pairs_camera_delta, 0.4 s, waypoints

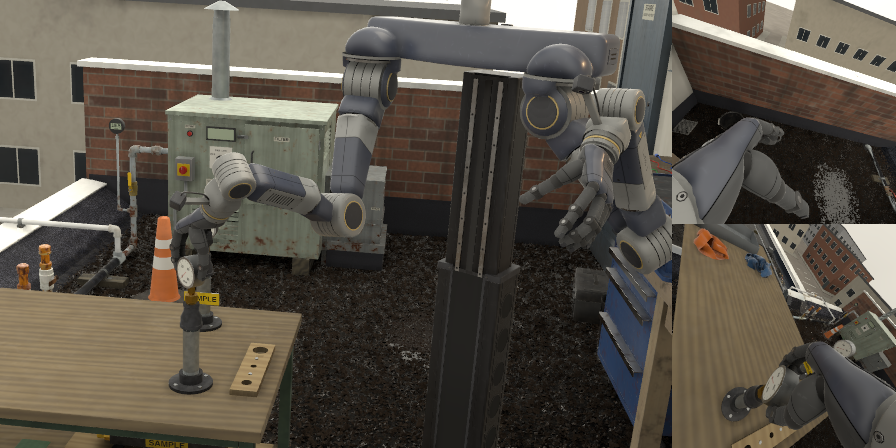R -285 87 1597, -6 96 28, -67 -24 70, 57, tips 16 11 124, 24 83 126, 6 83 126, -10 42 56, -22 41 51. L 314 -13 1221, -78 62 10, -26 -47 84, 96, tips 15 12 123, 21 -106 124, 4 -106 125, -13 -107 122, -28 -104 102. Base. Camera 803, 5 -96 -28

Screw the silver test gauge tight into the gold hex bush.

R: position x=+1 y=-1 z=+1 rotation rx=-0.2 ry=+4.9 rz=+1.4 grip=-14 thumb thumb_x=+1 thumb_y=+2 thumb_z=+0 index index_x=+0 index_y=-2 index_z=+0 middle middle_x=+0 middle_y=-2 middle_z=+0 ring ring_x=+0 ring_y=+0 ring_z=+0 little little_x=+0 little_y=+0 little_z=+0 | L: position x=+1 y=-1 z=+1 | base forward=+0 left=+0 turn_left=+0.0
